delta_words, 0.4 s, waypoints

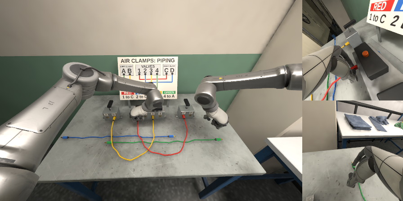R 341 466 386, 8 94 34, 81 14 -57, 14, tips 16 29 122, 18 72 124, 7 47 80, -11 44 71. L -89 546 467, -1 100 9, 100 0 5, 0, tips 18 -39 121, 19 -62 122, 7 -48 67, -11 -46 60. Base. Camera 579, 0 63 78, 100 0 0

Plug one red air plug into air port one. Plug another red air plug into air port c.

R right 0 close 1t500500500i500500499m500500500r500500500 L away 7 tipaway 0t502475487i505523485m500500500r500500500 B500500500
